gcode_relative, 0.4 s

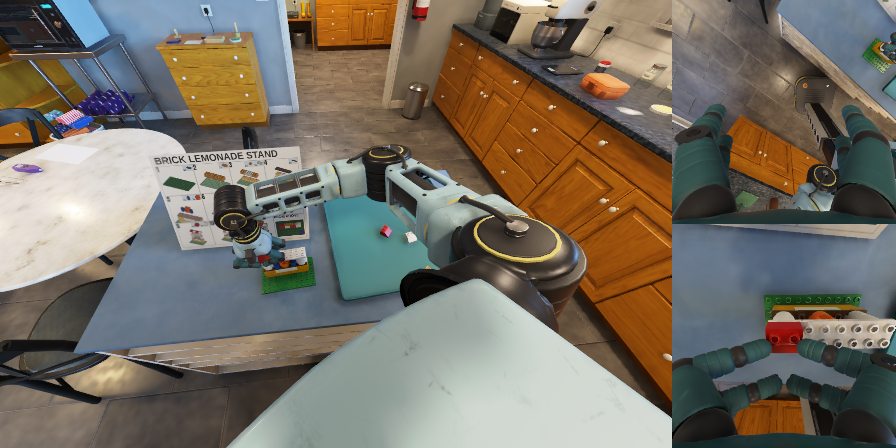R 451 -93 105, 0 -2 -100, -51 -86 1, 20, tips 19 -18 108, 19 19 108, -19 10 105, -19 -9 105. L 354 355 564, 0 0 -100, 0 -100 0, 112, tips 19 66 131, 19 -66 131, -19 -66 131, -19 66 131. Base. Head -41 52. Camera 108 -48 645, 46 -40 -79, -66 -75 0

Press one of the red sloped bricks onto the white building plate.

T1 G91 G1 X0.0 Y-0.9 Z7.8 A0.0 B0.0 C0.0 S34.8
T1 M100 (thumb) 0.0 -8.3 1.2
T1 M100 (index) 0.0 6.4 0.2
T1 M100 (middle) 0.0 13.6 3.2
T1 M100 (ring) 0.0 -14.6 3.2
T2 G91 G1 X0.1 Y-0.3 Z0.1
